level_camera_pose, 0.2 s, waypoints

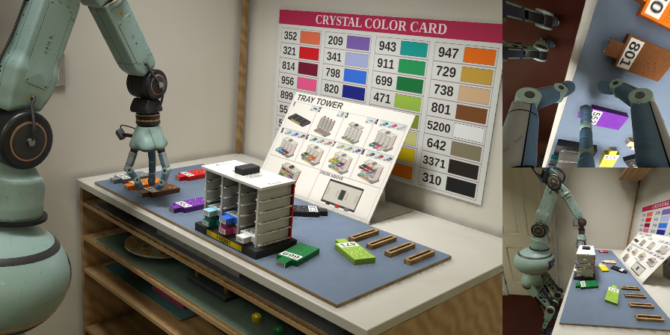R -234 460 1509, 3 100 1, 86 -3 51, 37, tips 0 -26 146, 23 14 147, -23 13 146. Base. Camera 527, 1 26 97, 100 -5 0
R442615627503600501586497551037t500500500i500500500m500500500 B500500500

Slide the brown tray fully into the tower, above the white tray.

R436616638501600501579499562037i500501500
